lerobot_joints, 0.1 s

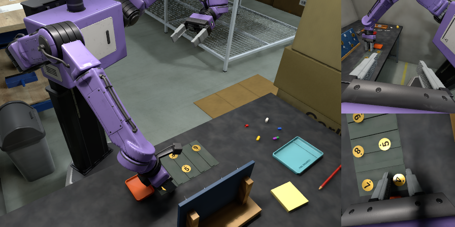R joints 122 4 -8 73 55 -57 93, 631 -241 872, 17 40 -90, 92 -39 0, 38. L joints 150 58 31 108 28 -77 101, 441 143 1139, -14 -92 -37, -97 21 -14, 94. Torso joints 719. Camera 904 -635 1554, -42 63 -65, 83 56 1
{"right_j1.pos": 121.6, "right_j2.pos": 4.5, "right_j3.pos": -7.6, "right_j4.pos": 73.3, "right_j5.pos": 55.3, "right_j6.pos": -56.6, "right_j7.pos": 93.3, "right_grip.pos": 40, "left_j1.pos": 150.5, "left_j2.pos": 58.1, "left_j3.pos": 30.6, "left_j4.pos": 107.7, "left_j5.pos": 28.0, "left_j6.pos": -76.8, "left_j7.pos": 101.0, "left_grip.pos": 100, "t1.pos": 719.1}

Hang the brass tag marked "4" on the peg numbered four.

{"right_j1.pos": 124.8, "right_j2.pos": 5.6, "right_j3.pos": -6.0, "right_j4.pos": 79.4, "right_j5.pos": 54.6, "right_j6.pos": -47.3, "right_j7.pos": 94.1, "right_grip.pos": 40, "left_j1.pos": 150.5, "left_j2.pos": 58.2, "left_j3.pos": 30.5, "left_j4.pos": 107.8, "left_j5.pos": 27.9, "left_j6.pos": -76.8, "left_j7.pos": 100.9, "left_grip.pos": 100, "t1.pos": 719.9}
